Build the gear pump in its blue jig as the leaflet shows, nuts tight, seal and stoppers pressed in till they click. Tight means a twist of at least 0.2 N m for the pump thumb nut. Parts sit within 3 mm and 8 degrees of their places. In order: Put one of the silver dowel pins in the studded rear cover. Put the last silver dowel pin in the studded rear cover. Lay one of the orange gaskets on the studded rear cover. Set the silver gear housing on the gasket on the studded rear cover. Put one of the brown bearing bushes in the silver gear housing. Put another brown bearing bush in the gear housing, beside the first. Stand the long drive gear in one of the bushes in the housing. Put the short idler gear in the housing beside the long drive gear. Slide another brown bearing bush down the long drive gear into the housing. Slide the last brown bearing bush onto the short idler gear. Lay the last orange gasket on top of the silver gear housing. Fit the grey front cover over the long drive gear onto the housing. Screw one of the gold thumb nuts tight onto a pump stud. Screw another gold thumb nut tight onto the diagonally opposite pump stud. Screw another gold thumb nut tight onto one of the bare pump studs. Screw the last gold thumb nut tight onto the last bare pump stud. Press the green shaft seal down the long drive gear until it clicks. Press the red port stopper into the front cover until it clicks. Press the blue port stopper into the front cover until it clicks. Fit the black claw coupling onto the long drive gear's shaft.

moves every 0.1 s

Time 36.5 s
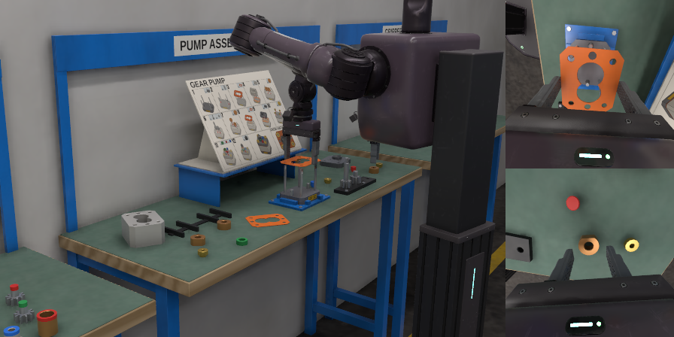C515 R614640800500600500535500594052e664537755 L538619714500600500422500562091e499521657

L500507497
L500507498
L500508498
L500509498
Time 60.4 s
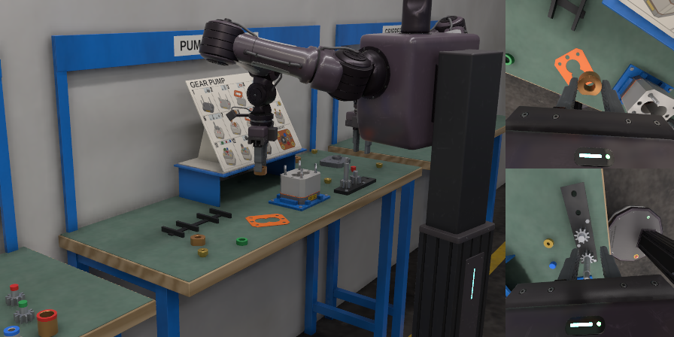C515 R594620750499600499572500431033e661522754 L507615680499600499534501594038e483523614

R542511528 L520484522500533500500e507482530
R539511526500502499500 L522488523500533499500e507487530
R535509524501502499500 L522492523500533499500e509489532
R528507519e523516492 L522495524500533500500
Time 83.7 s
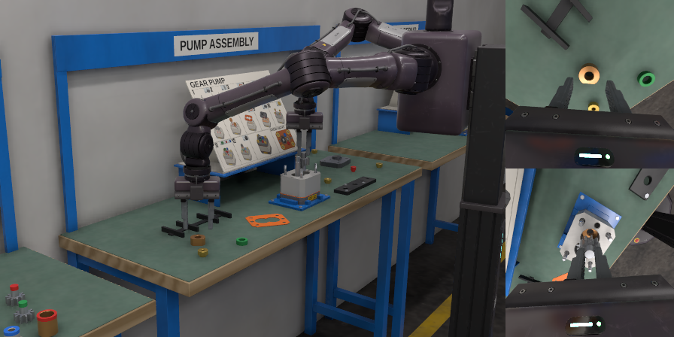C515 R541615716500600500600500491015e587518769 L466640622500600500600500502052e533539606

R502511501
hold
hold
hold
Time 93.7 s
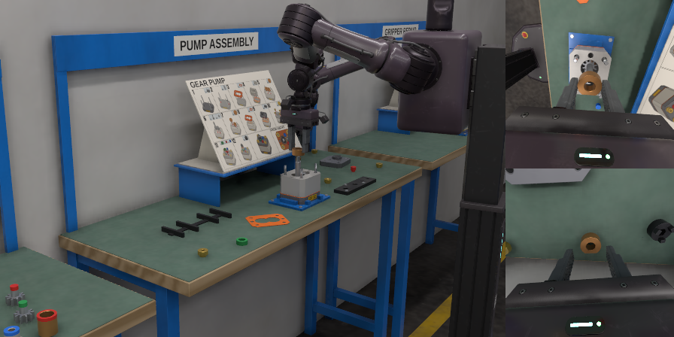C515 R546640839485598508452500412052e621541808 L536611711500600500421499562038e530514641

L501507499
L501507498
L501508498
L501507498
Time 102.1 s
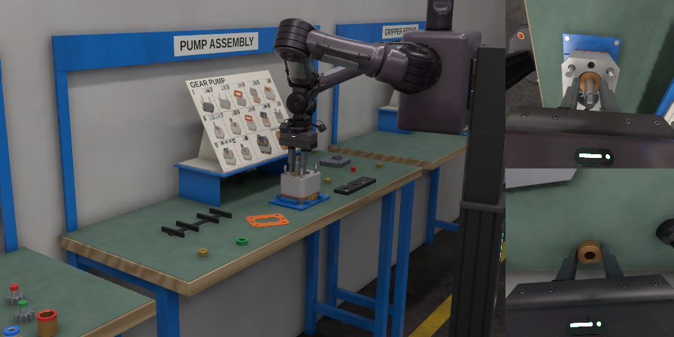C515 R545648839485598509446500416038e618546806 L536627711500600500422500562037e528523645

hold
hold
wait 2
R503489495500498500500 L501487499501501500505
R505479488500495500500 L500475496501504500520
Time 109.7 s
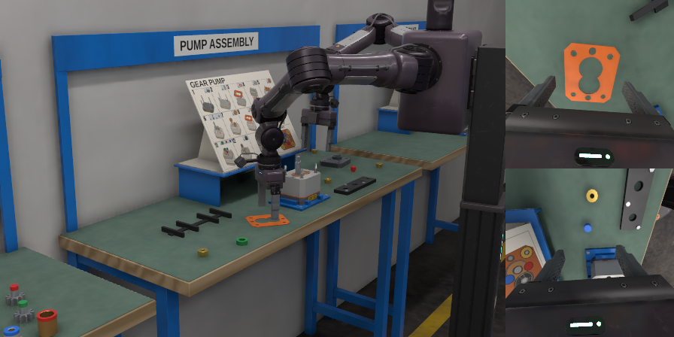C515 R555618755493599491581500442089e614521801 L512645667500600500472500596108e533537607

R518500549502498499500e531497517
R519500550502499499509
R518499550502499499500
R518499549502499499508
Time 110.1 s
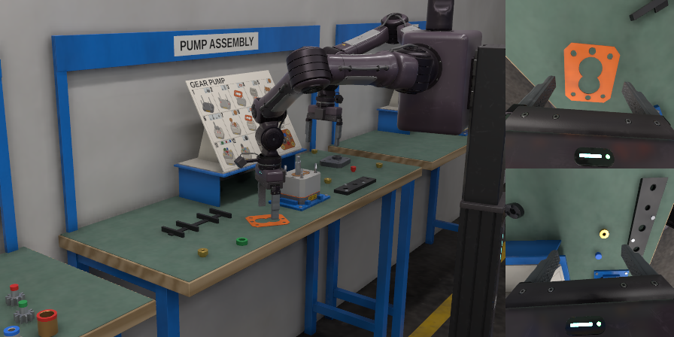C515 R563618776495600493582500443107e628521808 L512644667500600500472500596108e533537606

R518500549502499498500
R517500549502499499500
R517501548502499499500
R517505548502499499500
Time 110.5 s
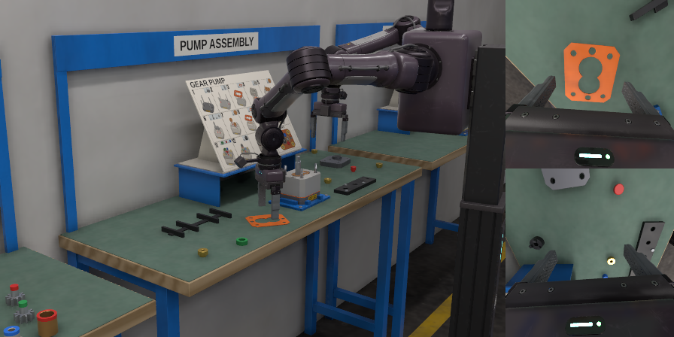C515 R571619798497600495583500445108e641523812 L512644667500600500472500596108e533537606

R517512547502499499500
R516518544503499499500
R516523542503498499500e506517504
R515526540502498499500e505520504
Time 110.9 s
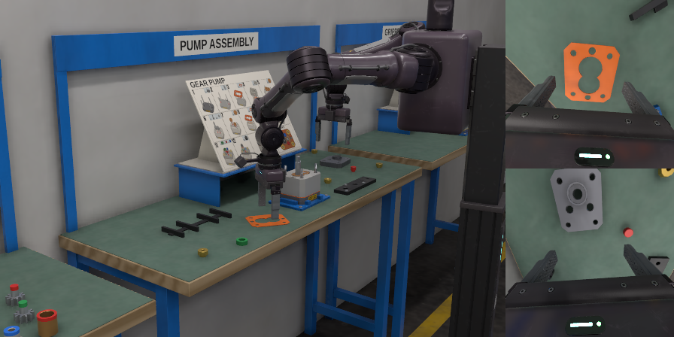C515 R578628817499600498585500447108e647528814 L512644667500600500472500596108e533537607

R514525537502499499500e502519503
R512521533
R510517526502500499500
R507512518
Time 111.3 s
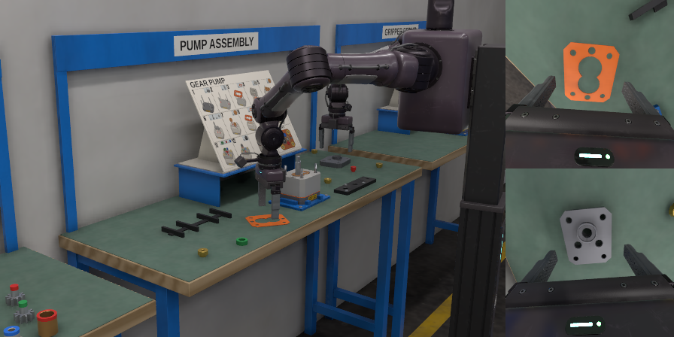C515 R582637830500600500585500448108e648534814 L512644668500600500472500596108e533537607

R503505509
R502501502
hold
hold
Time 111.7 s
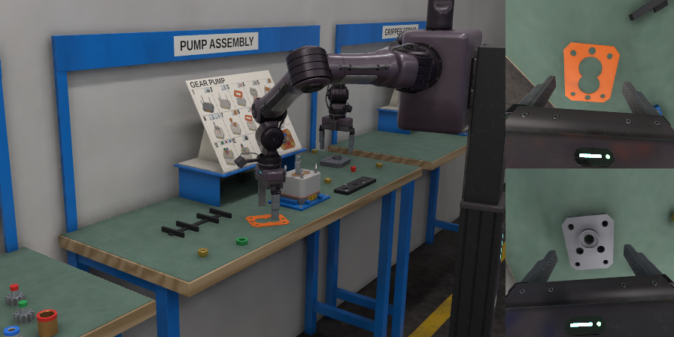C515 R583638832500600500585500448108e647535814 L512644667500600500472500596108e533537607

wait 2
R500499498 L500499499
L499500498
R500499498
hold
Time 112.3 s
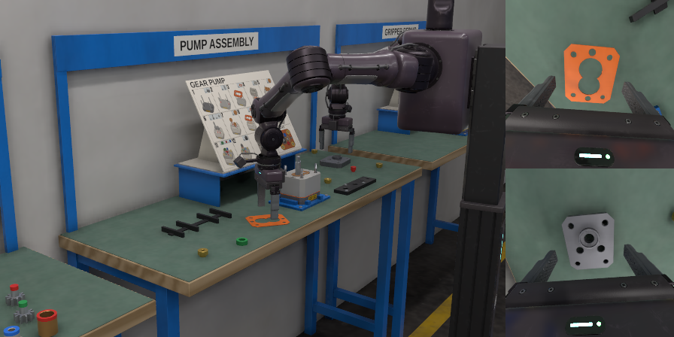C515 R583638832500600500585500448108e647535814 L512645667500600500472500596108e533537607

hold
hold
L501507499
L501514500
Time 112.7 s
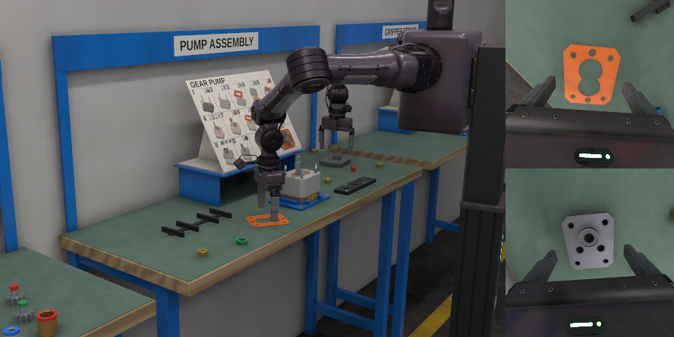C515 R583638832500600500585500448108e647535814 L512647667500600500472500596108e533538607

R501499499 L501515500e497512505
L500511499e498511503
L501506499e500508502
Le499503502
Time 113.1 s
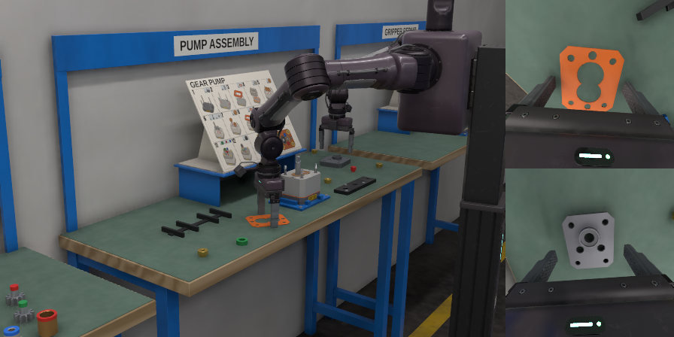C515 R583638832500600500585500448108e648535814 L512651667500600500472500596108e532542608

L501500499
L501500499500500500471
hold
hold
hold
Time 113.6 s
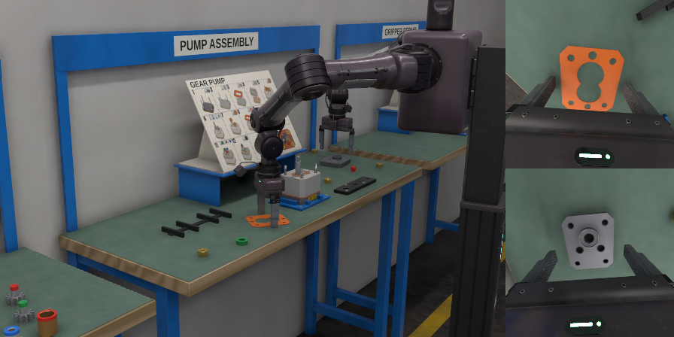C515 R583638832500600500585500448108e647535814 L512651667500600500472500596108e532542608

hold
hold
hold
hold
L501489500500499500500
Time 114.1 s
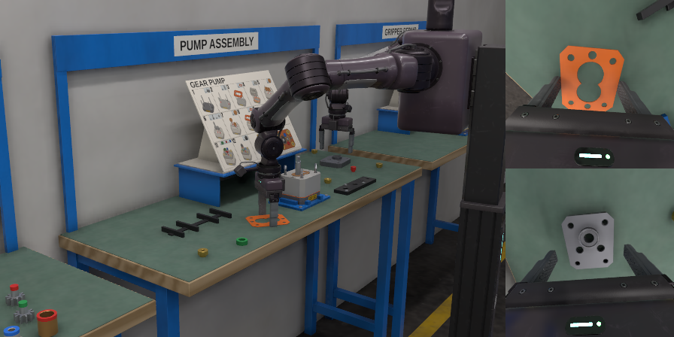C515 R583638832500600500585500448108e647535814 L512651667500600500472500596091e533542607

L503477503500497500500
L507466511500493500500
L512461519500490500500
L515458524500488500500
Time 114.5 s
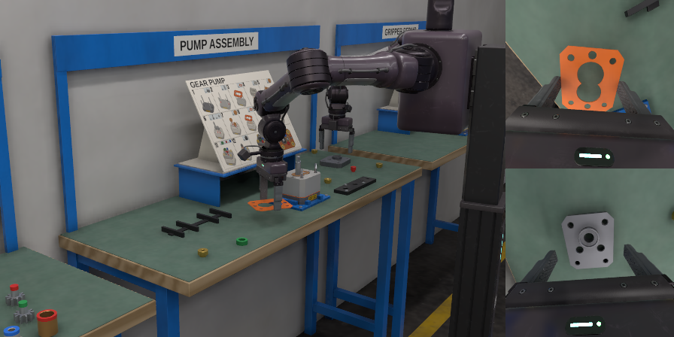C515 R583638831500600500585500448108e647535814 L514638672499600500463499593091e533538607

L516458526500488500500e494482516
L515458526499488500500e493472522
L516458526500488499500e496463526
L517460528500488499500e498462528
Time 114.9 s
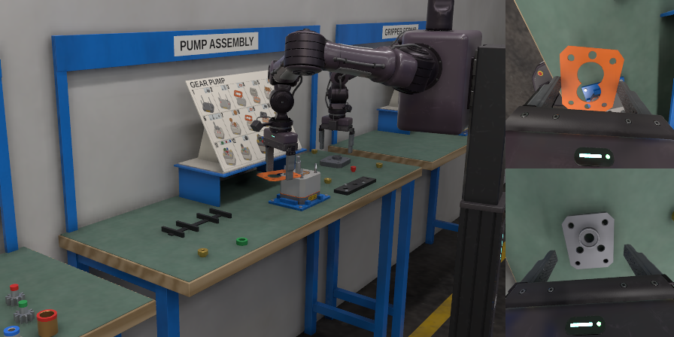C515 R583638832500600500585500448108e647535814 L521619684499600500446500584091e531526614

L519465531500488500500e499465531
L522476536500488500500e498473537
L524488540500488500500e496485543
R501500499500499500500 L525496543501487499500e495496545
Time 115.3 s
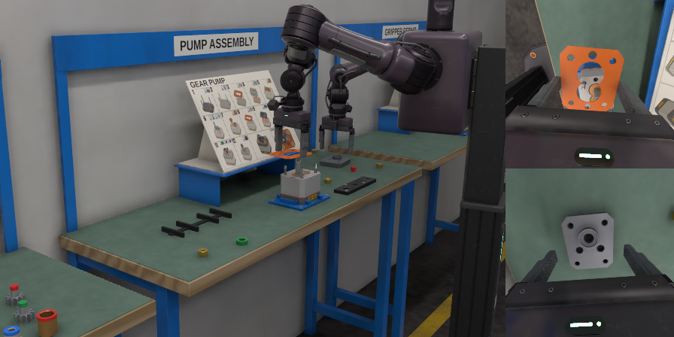C515 R583638832500600500585500448108e647535814 L531608699499600499432500573091e531514630

R500499499 L524501542501488499500
L518511531501491500500
L511521517501494500500
L505523506501497500500
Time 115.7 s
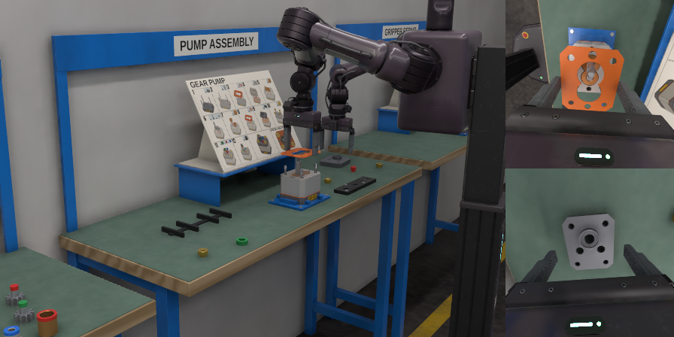C515 R583638832500600500586500448108e647535814 L539613714500600500422500563091e529517645

L501519500
L501511498
L501503498500500500500
hold
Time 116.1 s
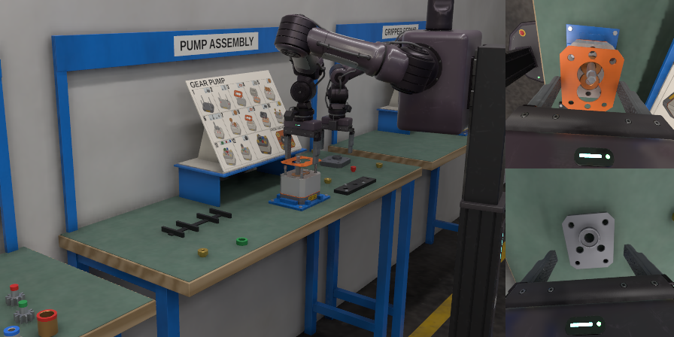C515 R583638832500600500586500448108e647535814 L539619714500600500421500562091e528520646

hold
hold
hold
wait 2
L500503499
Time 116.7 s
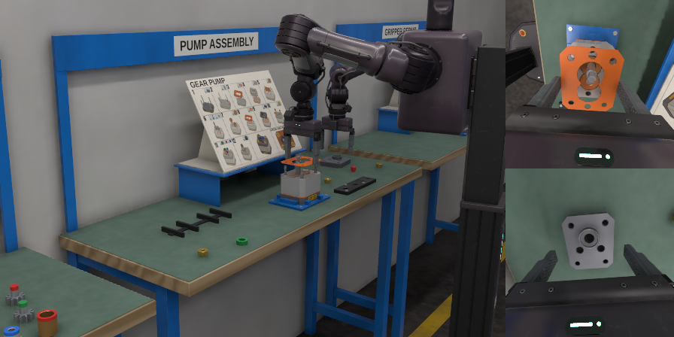C515 R583638832500600500586500448108e647535814 L539619714500600500421500562091e528520646

L499508499
L500509499
L500508499
L500508499
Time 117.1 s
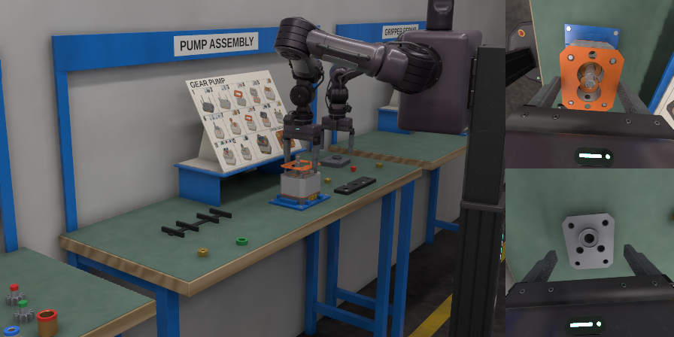C515 R583638832500600500586500448108e647535814 L539622714500600500421500562091e528522647

L501510498500499501500
L501512498
L501512499
L500507499
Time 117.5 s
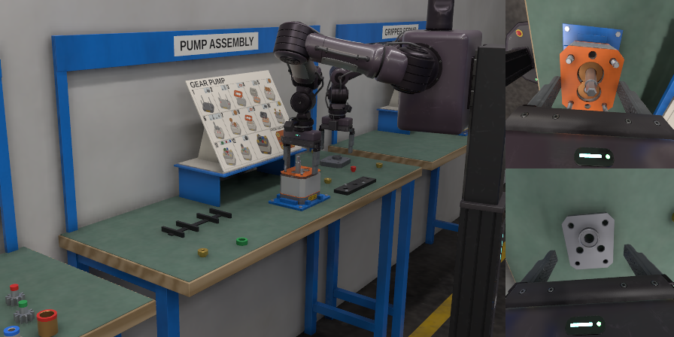C515 R583638832500600500586500448108e647535814 L539627714499600500421499561091e527525649

hold
hold
hold
R501508498
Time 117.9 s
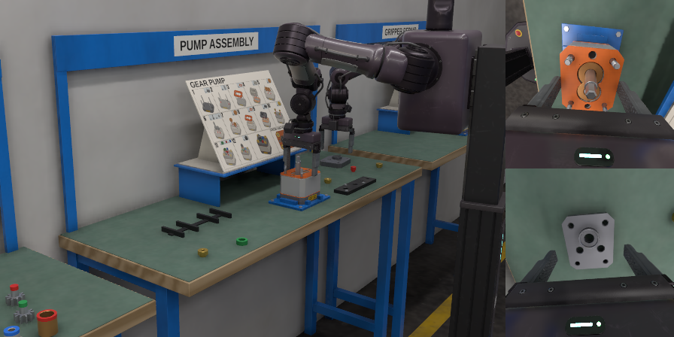C515 R583638832500600500586500448108e647535814 L539628714499600500421499561091e527526649

R500517497500501500500 L501500499500500500510e501497503
R500521497 L501500499500500500507
R500520498
R501516499
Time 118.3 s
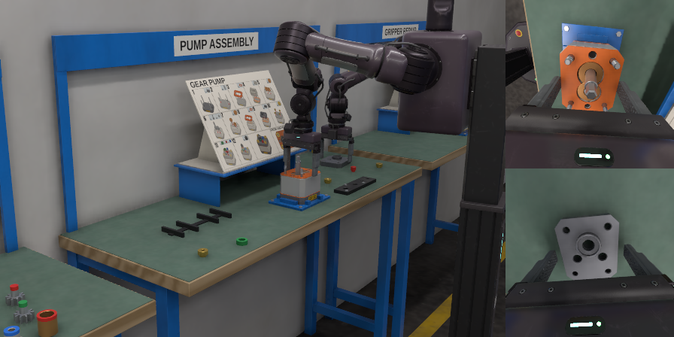C515 R583648831500600500585500448108e645539814 L539628714499600500421500561097e528525649

R500511499
R500505498
R501501498
hold
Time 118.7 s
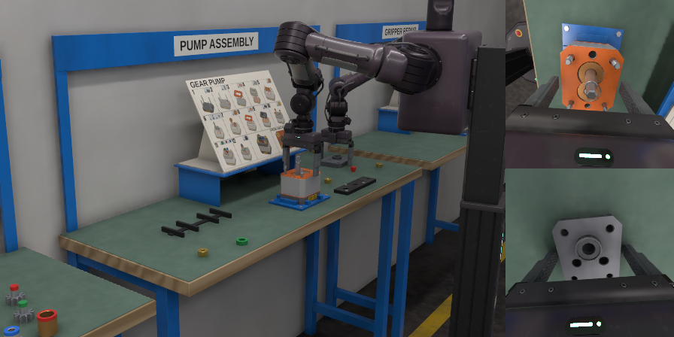C515 R583650831500600500585500448108e643540814 L539628714499600500421499561098e528525649

R501499499500500501471
hold
hold
hold
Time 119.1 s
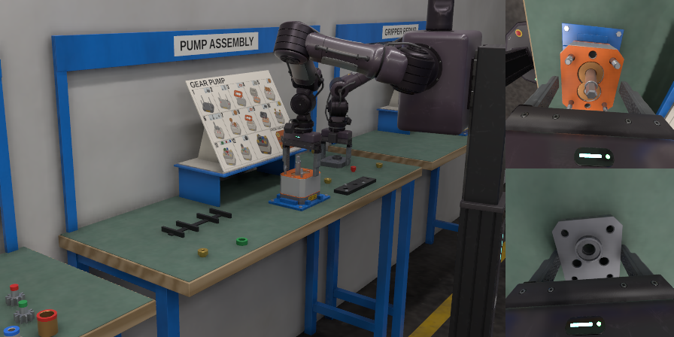C515 R583650831499600500585501448092e644540814 L539628714499600500421499561098e528525649

hold
hold
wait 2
R500488496500497500500 L499487496500500500497
R498477492500492500500 L497476491
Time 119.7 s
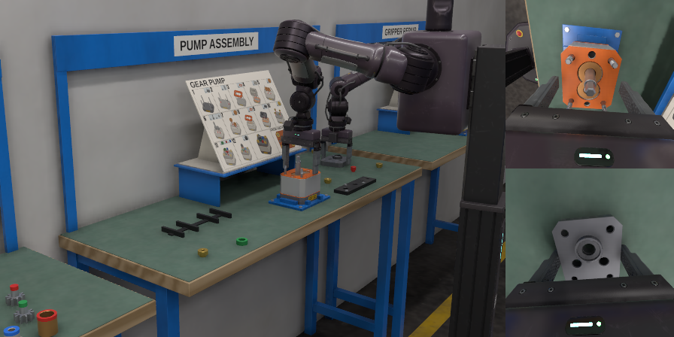C515 R583649831500600499587500451092e645540814 L538625714499600500421499561098e528524648

R492467481501483500500 L491472479500499500500
R489461467501474500500 L484475467500498500500
R486462458500469501500 L479484459501498500485
R484466457500468501500 L476494455500498500478e505497461
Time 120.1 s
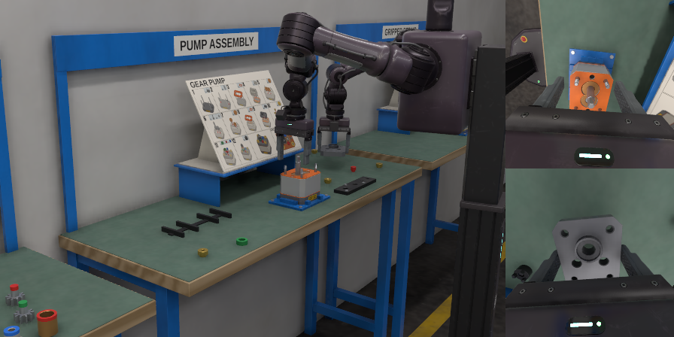C515 R578635817500600500599500489092e646534814 L530616700499600500419499559074e529519633

R485470458500468500500 L475500456e506501464
R485470459500468500500 L475502458500498500492e508503465
R486470458500468500500 L476505457500498500500
R486469457500468500500e477482492 L476507457500498500493
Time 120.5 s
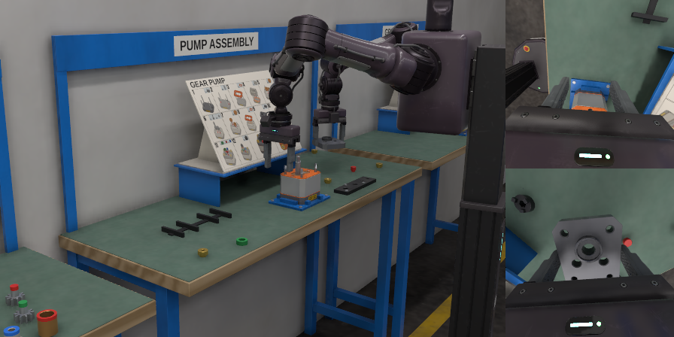C515 R571624799500600500593500537092e640528813 L519618682499600500418500557059e532520615

R486469456500468500500e475481490 L477510456500498500500
R486470457500468500500e475483489 L476512456500498500492
R486471457500468500500e475482487 L476513457
R485471458500469501500e474482485 L476512458500498501493
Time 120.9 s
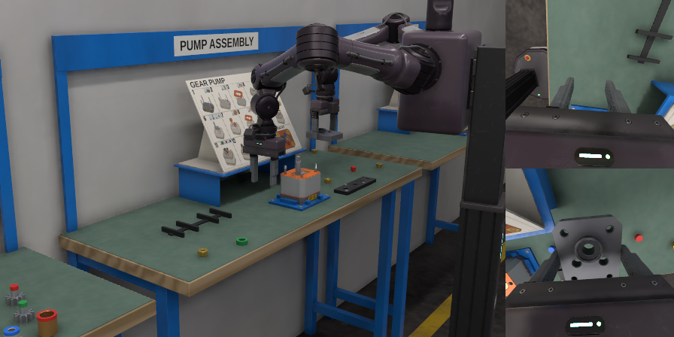C515 R564612780501600500564500577092e630520808 L507623663500600500417500555044e537525602

R485476457500469501500e472483483 L477512458e510516481
R485481455500468500500e469485480 L477511458499498500496
R485488452500468500500e466489477 L477511458499498500500
R484493452500468501500e466491474 L477511458500498501500e506513489
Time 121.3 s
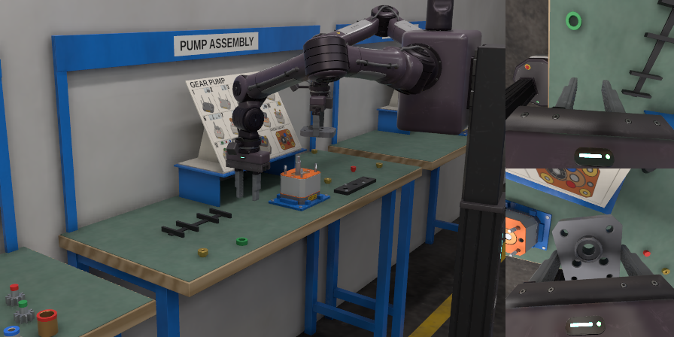C515 R556607760500600500520500598092e617514800 L496629645500600500415500553039e541530594

R485496452500468500500e466493472 L477511458500498501500e505514491
R485496453500469500500e467494469 L478511458500498500500
R485497453499469501500e469495467 L477510459
R485499453499468501500e470496464 L477510459500498501500e497509502
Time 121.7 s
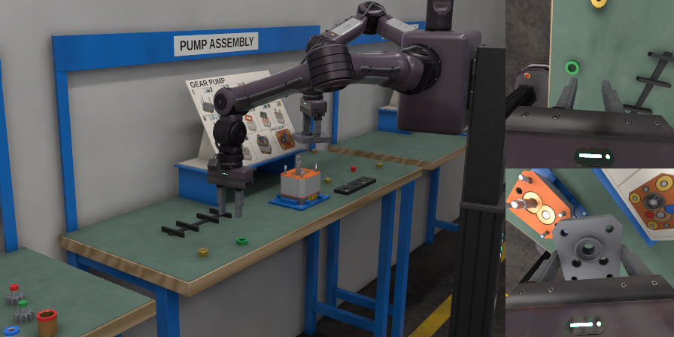C515 R548607739500600500471500596092e602511787 L485634627500600500414500551039e544535591

R485501454500468500500e471498461 L478510460
R485502455500469500500e474499460 L479511459499498500500
R487501459500473501500e479499462 L479509463e489508512
R489499465499477501500e484500467 L482507469500498501500
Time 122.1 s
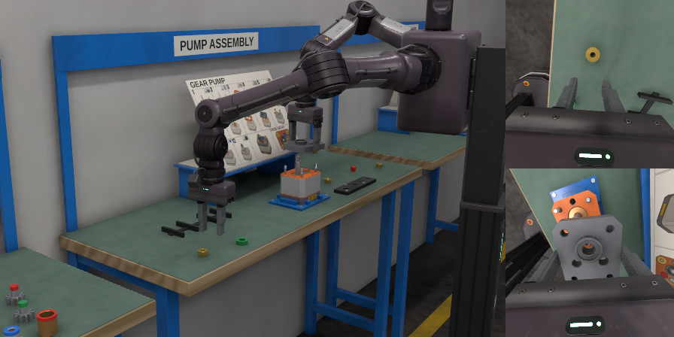C515 R541610720500600501432500574092e591511771 L474639610500600500412500548039e542538593

R493498475499482501500e489500473 L488505475
R496498483499487501500e492500479 L491502482
R499497492500493500500e495500487 L497501490
Re497500493 L500499498
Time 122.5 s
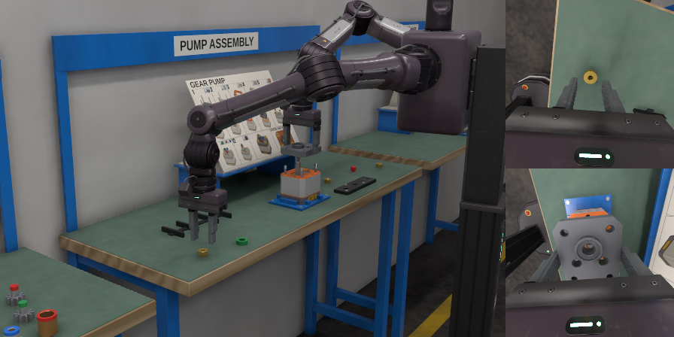C515 R538611713500600500421500561092e588511763 L470641603500600500412500547039e539540596

hold
hold
hold
hold
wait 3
